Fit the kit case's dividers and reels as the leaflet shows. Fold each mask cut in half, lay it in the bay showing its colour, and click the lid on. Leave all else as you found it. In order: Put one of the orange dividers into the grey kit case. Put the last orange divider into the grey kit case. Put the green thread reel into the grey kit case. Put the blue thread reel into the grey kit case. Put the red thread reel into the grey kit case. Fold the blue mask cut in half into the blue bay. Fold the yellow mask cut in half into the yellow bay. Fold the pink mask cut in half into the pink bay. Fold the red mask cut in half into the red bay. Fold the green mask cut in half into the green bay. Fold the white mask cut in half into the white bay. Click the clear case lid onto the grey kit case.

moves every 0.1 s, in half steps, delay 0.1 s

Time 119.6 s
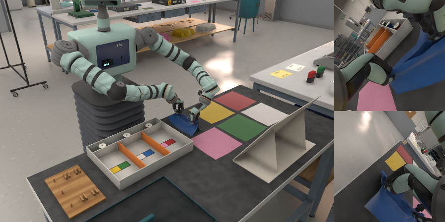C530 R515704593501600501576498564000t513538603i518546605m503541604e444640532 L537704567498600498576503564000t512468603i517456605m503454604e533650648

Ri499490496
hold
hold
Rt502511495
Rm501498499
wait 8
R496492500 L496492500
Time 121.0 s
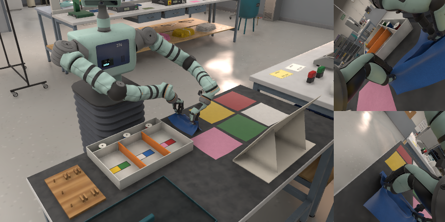C530 R515704593501600501576498564000t513538603i519545605m504540603e444640532 L537705568498600498576503564000t512468603i517456605m503454604e533650648

R496486500 L496486498500500498500
R496482498 L496480498
R496478496 L496476498
R496472496 L496470496
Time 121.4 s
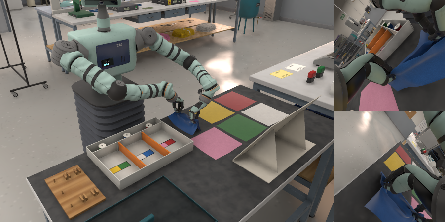C530 R515701593501600501576498564000t513538603i519545605m504540603e444639531 L537702567499600498576502564000t512468603i517456605m503454604e533649648

R496466496 L496466496
R496464496e509468485 L496464496
R496466496e513458487 L496464496
R496466496e509464487 L496466496
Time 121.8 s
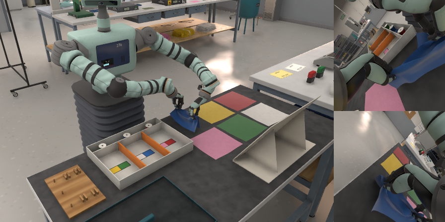C530 R515695592501600501577498564000t513538603i519545605m504540603e445634528 L537695566499600498576502564000t512468603i517456605m503454604e535646649

R496464496 L496466494
R496466496 L496464494
R496464496 L496464496
R494464496 L496464496
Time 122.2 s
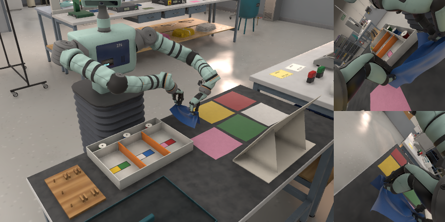C530 R515688591501600501577498564000t513538603i519545605m504540603e446627525 L536688565499600498576502564000t512468603i517456605m503454604e537642649

R496466496 L496464496
R496470496 L496470496
R496476496 L496474496
R496480498 L496480498
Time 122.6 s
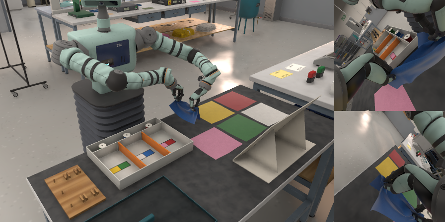C530 R514681590501600501576498564000t513538603i519545605m504540603e446623522 L536681564499600498576502564000t512468603i517456605m503454604e539639648

R496486498 L496486500502500500500
R496492500 L498490500
R498494500
R498496500
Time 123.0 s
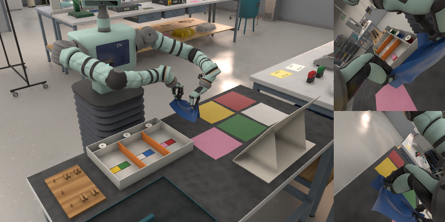C530 R514679590501600501576498564000t513538603i519545605m504540603e446622522 L536679564499600499576501564000t512468603i517456605m503454604e540637648

hold
hold
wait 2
R494496492 L494496492
R491496485500500498500 L491496485
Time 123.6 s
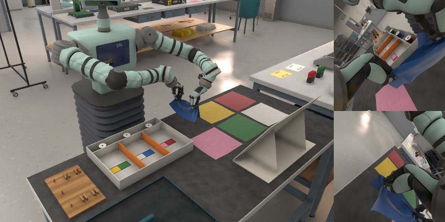C530 R514679590501600501576498564000t513538603i519545605m504540603e446622522 L536679564499600499576501564000t512468603i517456605m503454604e540637648

R486496475 L486496475
R484496467 L484496467
R481496459 L481494457
R479496451 L479494451
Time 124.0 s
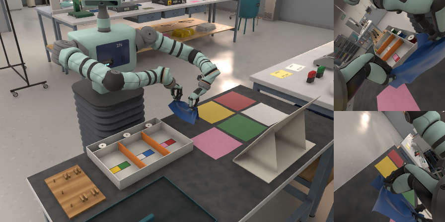C530 R512679584502600501577498564000t513538603i519545605m504540603e443621517 L534679559499600499576501564000t512468603i517456605m503454604e540638643

R479496447 L479494449
R479494449 L479494449
R479494449 L479492449
R477496449 L479494449
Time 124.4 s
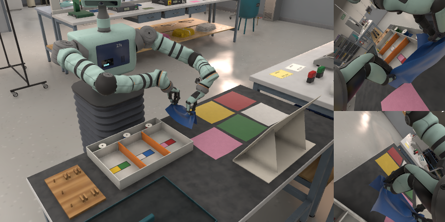C530 R509678573502600501576497564000t513538603i519545605m504540603e437621508 L530678547499600500576501564000t512468603i517456605m503454604e540639632

R477496449 L477494449498500500500
R475496451 L475494451
R469496456 L469494456
R462496460 L464496460
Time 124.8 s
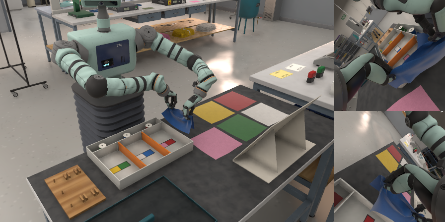C530 R504678561502600501576497564000t513538603i519545605m504540603e429620501 L526678536498600499577502564000t512468603i517456605m503454604e538640621

R458498462 L458496464
R456498465 L454496465
R454498467 L454496467
R454498467 L456496467
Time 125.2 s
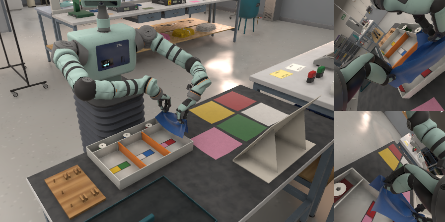C530 R496678552502600501576497564000t513538603i519545605m504540603e420619494 L517678527498600499577502564000t512468603i517456605m503454604e535640612

R456498467 L456496467
R456498467 L454496465
R456498467 L454498467
R456498467 L456496467
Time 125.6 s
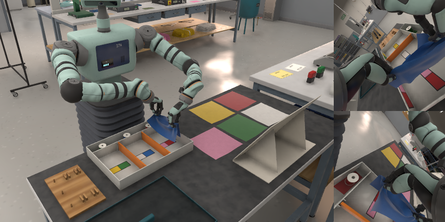C530 R486678544502600501577497564000t513538603i519545605m504540603e409619489 L508678519498600499577502564000t512468603i517456605m503454604e532641604

R456498467 L456496467
R456498467 L456498467
R456498467 L456496467
R456498467 L456496469
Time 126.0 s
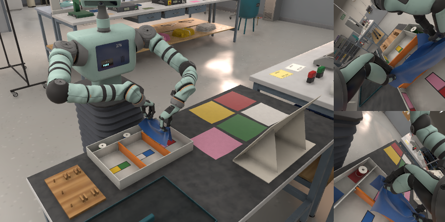C530 R476678536502600501576497564000t513538603i519545605m504540603e397617485 L498678511499600499577502564000t512468603i517456605m503454604e527640596

R456496469 L458496468
R456496469 L456496467
R458498466 L456496467
R458498466 L456498469
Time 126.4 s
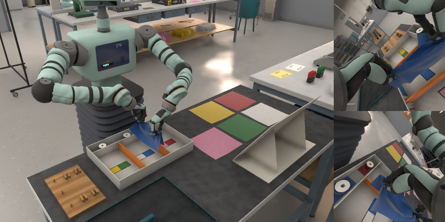C530 R467678528502600501577497564000t513538603i519545605m504540603e385615483 L488678503498600499577502564000t512468603i517456605m503454604e520639588

R456498469 L456496469
R458498468 L458496468
R458498468 L458496468
R458498468 L458496468
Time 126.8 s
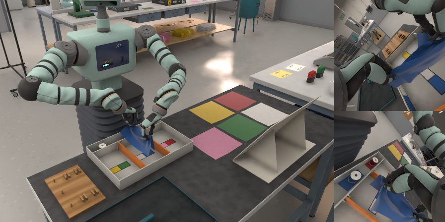C530 R457678520502600501576497564000t513538603i519545605m504540603e373613484 L479678494499600499577502564000t512468603i517456605m503454604e512637579

R458498468 L458496468
R458498468e458484509 L458498468
R462504470 L462502472
R470512476 L469510478
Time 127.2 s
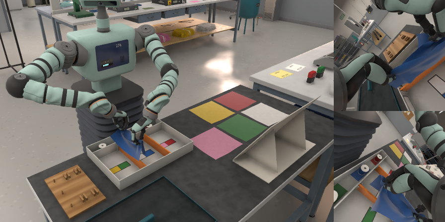C530 R448678512502600501576497564000t513538603i519545605m504540603e363610485 L469678486498600499577502564000t512468603i517456605m503454604e502634572

R483528487 L481528489e467492484
R496542498 L496540498e482498493
R509542509 L511540509e500506502
R519534519 L521532519e517510511
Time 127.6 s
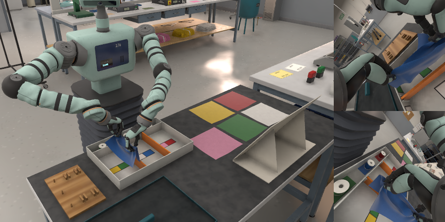C530 R443685509502600502576497564000t513538603i519545605m504540603e360613486 L465684483499600499577502564000t512468603i517456605m503454604e495632568

R532522528 L532522528e535512520
R538514534 L536514536e546514527
R534510532 L534510534e540514526
R528508528 L528508528e527512520
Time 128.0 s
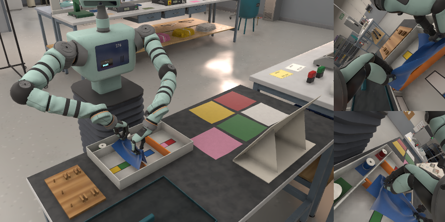C530 R450691514502600502576498564000t513538603i519545605m504540603e367618485 L471691488499600498577502564000t512468603i517456605m503454604e503635573

R521504521 L519506521500500500500
R515500515 L515502515
R507500510
hold
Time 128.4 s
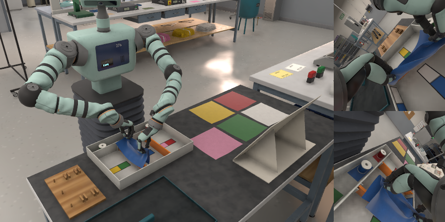C530 R455693518502600501576498565000t513538603i519545605m504540603e373621485 L476693492499600498577502564000t512468603i517456605m503454604e508637577

hold
hold
hold
L502496504
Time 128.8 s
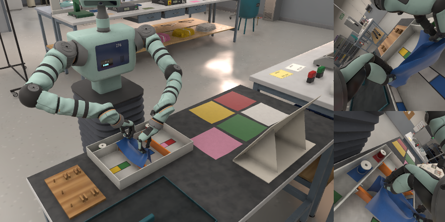C530 R455693518502600501576498564000t513538603i519545605m504540603e373621485 L476693492499600498577502564000t512468603i517456605m503454604e508637577

R502498504 L504496506
hold
R502496504
hold
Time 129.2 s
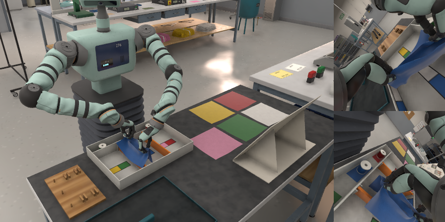C530 R455693518502600501576498564000t513538603i519545605m504540603e373621485 L477693492499600498576502564000t512468603i517456605m503454604e509637577

hold
hold
hold
hold
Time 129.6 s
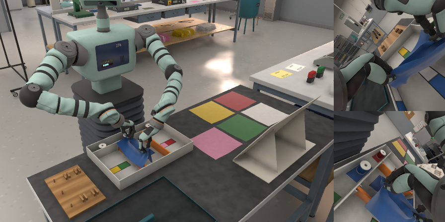C530 R455693518502600501576498564000t513538603i519545605m504540603e373621485 L477693492499600498577502564000t512468603i517456605m503454604e509637577

hold
R498494502 L498496502
R496492500 L496492502
R496490500 L494490500
R494488498 L490490499
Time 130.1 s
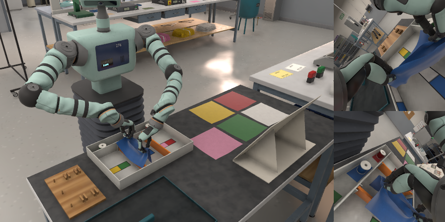C530 R455693518502600501576498564000t513538603i519545605m504540603e373621485 L476692492499600498576502564000t512468603i517456605m503454604e508637577

R490488495 L488492495
R486492493 L485494491
R485498491 L485498491
R487502491 L490502495
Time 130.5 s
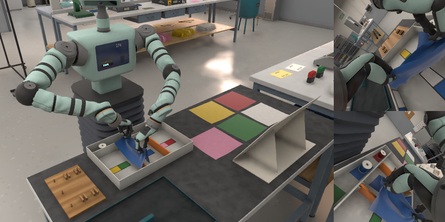C530 R452691516502600501576498564000t513538603i519545605m504540603e370619485 L473691490499600499577502564000t512468603i517456605m503454604e506636575

R494508496 L494508500
R500512504500500502500 L502512506
R507510510 L511508511
R513504513 L515502515
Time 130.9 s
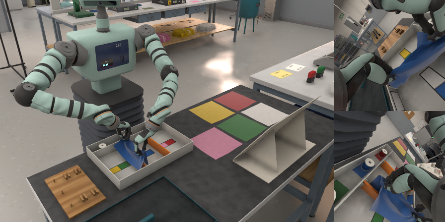C530 R451694515501600502576498564000t513538603i519545605m504540603e369620485 L473694490499600499577502564000t512468603i517456605m503454604e503637574

R515500515 L515500517
R515500515 L515500517
R517502517 L515502515
R517504517 L515502515
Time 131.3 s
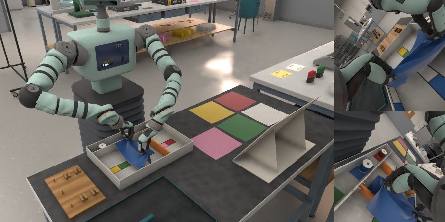C530 R454695518501600502576498564000t513538603i519545605m504540603e372622485 L476695493499600498576502564000t512468603i517456605m503454604e507639577

R515504515 L515504515
R515504515 L515506515
R515506515 L515506515
R515508515 L515508515
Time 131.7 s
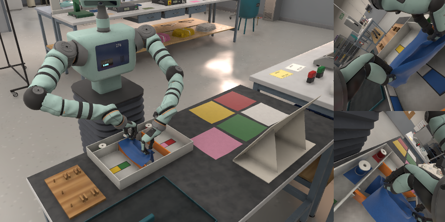C530 R458696521501600502576498565000t513538603i519545605m504540603e376624485 L480697495499600498577502564000t512468603i517456605m503454604e510640580

R513510513 L513510513
R513510513 L511510513
R511510513 L511510513
R511512513 L511512513
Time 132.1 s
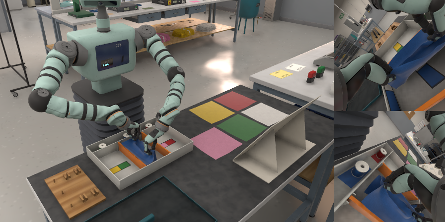C530 R461699523501600502576498564000t513538603i519545605m504540603e380627486 L482700498499600498576502564000t512468603i517456605m503454604e512642582

R511514511 L511512511
R511514511 L511512511
R509514509 L509514509
R507516510 L507516510
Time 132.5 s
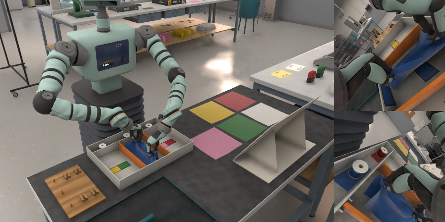C530 R463703525501600502576498564000t513538603i519545605m504540603e383630487 L485703500499600498577502564000t512468603i517456605m503454604e512644584

R507516510 L507516510
R506516508 L506516508
R504514506 L504514506
R502512504 L502510506
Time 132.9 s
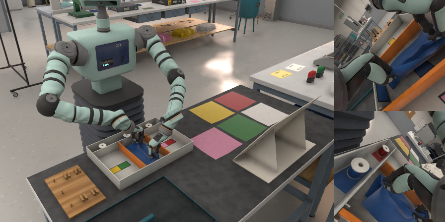C530 R465707527501600502576498564000t513538603i519545605m504540603e385633488 L486707501499600498577502564000t512468603i517456605m503454604e512646585

R502508504 L502506506
R502504506 L502504504
R500500504
hold
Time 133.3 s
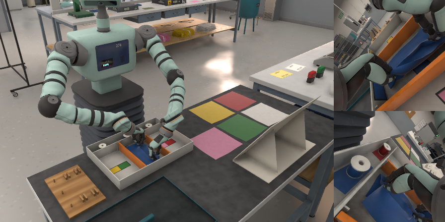C530 R465709527501600502576498564000t513538603i519545605m504540603e386635489 L487710501499600498577502564000t512468603i517456605m503454604e511647585

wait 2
Rt501508497i498492497m500499500 Lt502489496i500508497m500501499
Rt501499499i499500499m499506501 Lt501497499i501500499m500496500
Rt500488501i499509500m499511501 Lt500507501i501490500m500491501
Rt500484502i500511501m499516502 Lt500511501i501487500m500489501
Rt500483502i499512500m500515501 Lt500512501i500487501
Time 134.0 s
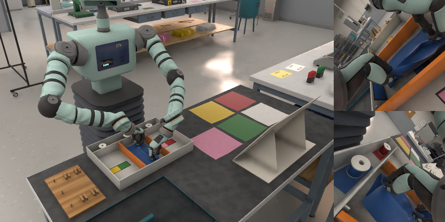C530 R465709527501600502576498564000t512536602i518547605m504544604e386635489 L487709501499600498577502564003t513468603i518455604m503451604e511647585

Rt500490501i500506500m500508501 Lt500507501i500493501
Rt500496500i500502500
hold
hold
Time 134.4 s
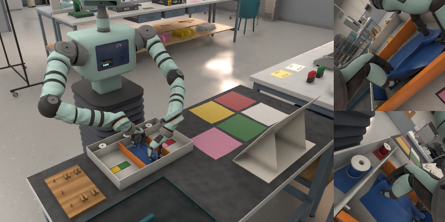C530 R465709527501600502576498564024t513521604i518558605m503558606e386635489 L487709501499600498577502564024t513479605i518443606m503443605e511647585

hold
Rt500501500
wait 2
R500494504 L500492504
R502488504 L500488504
R502482504e506486496 L502482506
R502478506 L502478506500500502500
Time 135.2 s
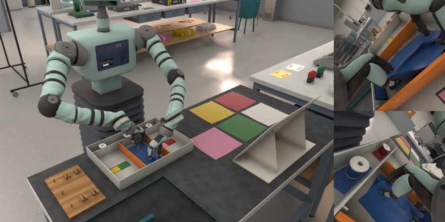C530 R465708527501600501576498564023t513522604i518557605m503558606e386634488 L487708501499600498577502564024t513479605i518443606m503443605e511647585

R502472506 L502472506
R502470506 L502468506e518482501
R502468506 L502466504
R502466502 L502466504
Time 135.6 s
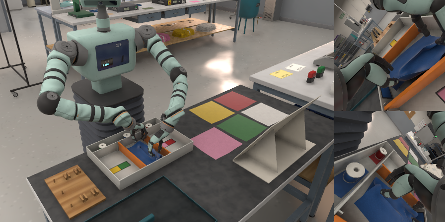C530 R466702528501600501576498564023t513522604i518557605m503558606e387631487 L488702502498600498576502564024t513479605i518443606m503443605e515644587

R500466502 L500466504
R500468504 L498466502
R500468504 L500466502
R498468502 L500468504
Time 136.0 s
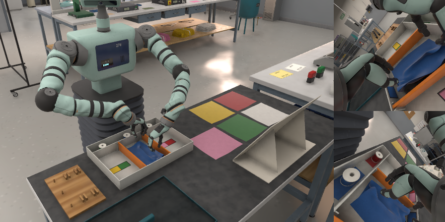C530 R466696528501600501576498564023t513522604i518557605m503558606e386626486 L488695502498600498576502564024t513479605i518443606m503443605e518641587

R498470502 L498472504
R500476502 L500474502
R500482504 L500480502
R500486504 L500486502
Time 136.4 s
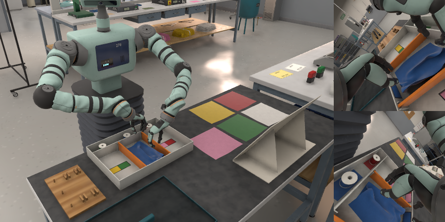C530 R466690528501600501576498564023t513522604i518557605m503558606e386623485 L488690502498600498576503564024t513479605i518443606m503443605e520638587

R500490502
hold
hold
hold
B500503500
